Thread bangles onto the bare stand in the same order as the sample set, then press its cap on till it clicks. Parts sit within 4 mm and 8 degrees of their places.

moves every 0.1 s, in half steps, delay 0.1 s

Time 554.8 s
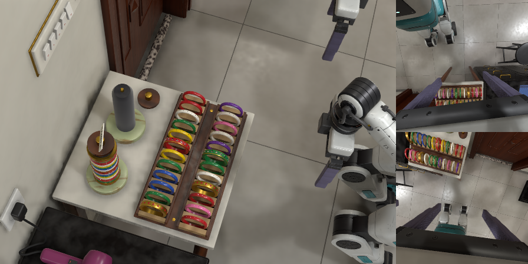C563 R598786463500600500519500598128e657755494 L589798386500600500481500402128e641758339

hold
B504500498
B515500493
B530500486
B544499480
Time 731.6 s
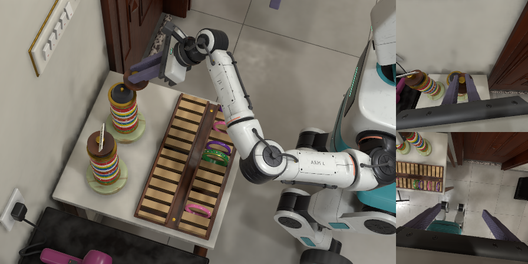C563 R571786500500600500533500594128e633752526 L474822451429570509512500599020e553792379

L464500476e501502492
L473502482e503498492
L483504489e502500494
L491508495e499506496
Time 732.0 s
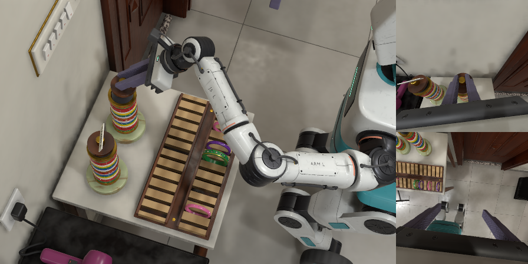C563 R571786500500600500533500594128e633752526 L468822447429570509512500599020e553792378

L497510497
L499508497
L500510500
L500512500
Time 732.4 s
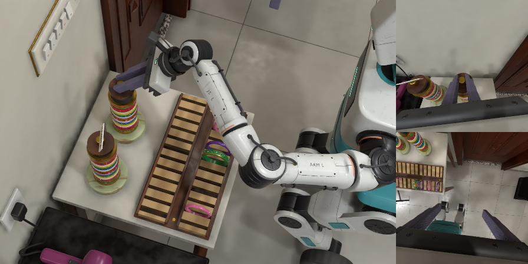C563 R571786500500600500533500594128e633752526 L467825446429570509512500599020e553794377

L500514500
L500514500
L500514500
L500520500
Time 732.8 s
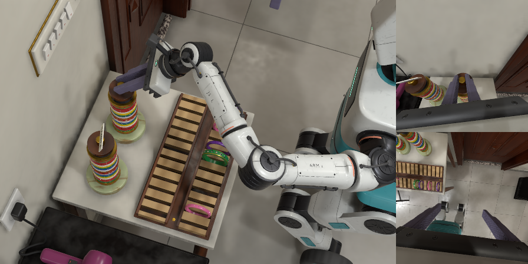C563 R571786500500600500533500594128e633752526 L467826446428569509512500599020e553794377

L500526500
L500532500
hold
hold
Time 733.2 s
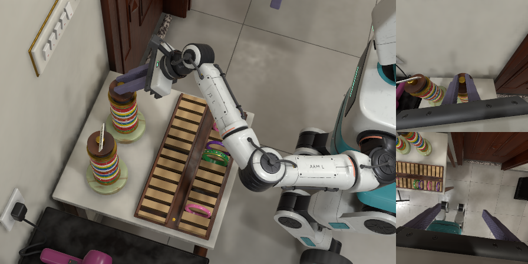C563 R571786500500600500533500594128e633752527 L467826446427568509512499599021e553795376

hold
L498518499
L498510499
L500502500
L500494500
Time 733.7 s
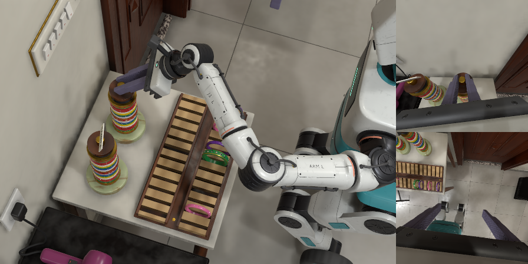C563 R571786500500600500533500594128e633752527 L467827446428569509512500599021e553795377

hold
hold
L500496500
L500500500499500502525
hold
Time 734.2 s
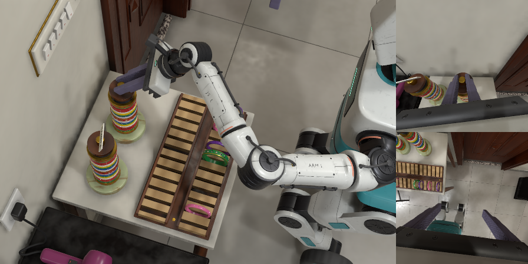C563 R571786500500600500533500594128e633752526 L467827446429570509512500599021e553795377

hold
hold
hold
hold
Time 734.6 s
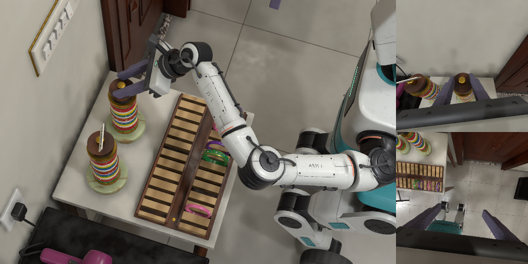C563 R571786500500600500533500594128e633752526 L467826446429569509512500599046e553795377

L503500499
L512494496
L524484494500500500524
L539474491
L551470489500500500540
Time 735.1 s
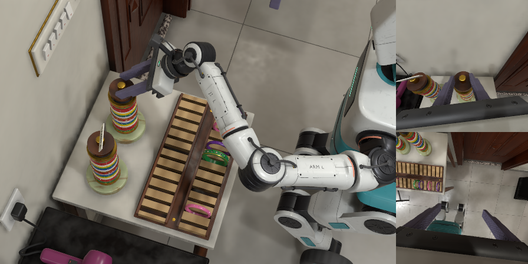C563 R571786500500600500533500594128e633752526 L471824446428569509513500599046e554793374

L558464487500500500540
L560464488501500498540e516476472
L553468489501500498540e516476478
L542474490501500498540
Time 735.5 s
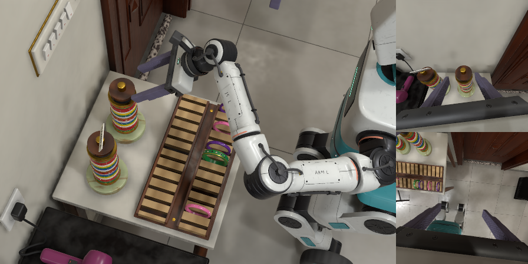C563 R571786500500600500533500594128e633752526 L483816443428569509513500599096e557789368

L532480493501500498521
L523486495
L511494498498500499500
hold
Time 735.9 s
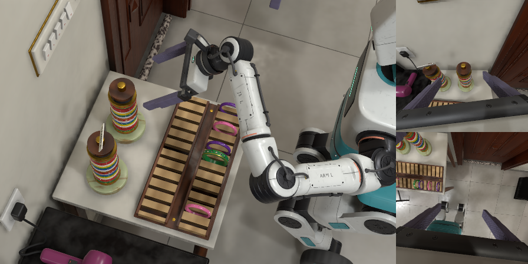C563 R571786500500600500533500594128e633752526 L490812441429569510513499599128e558787366

hold
L500500500
hold
hold
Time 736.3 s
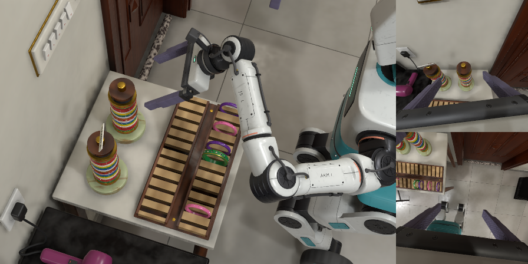C563 R571786500500600500533500594128e633752526 L490813441429570509513500599128e558787366

hold
hold
hold
hold
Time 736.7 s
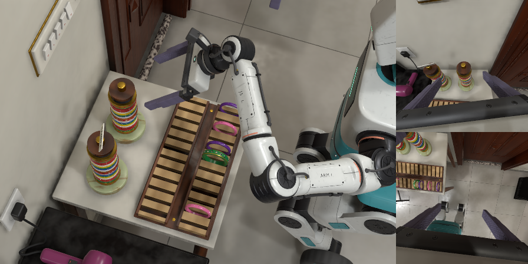C563 R571786500500600500533500594128e633752526 L490812441429570509513500599128e558787366

done
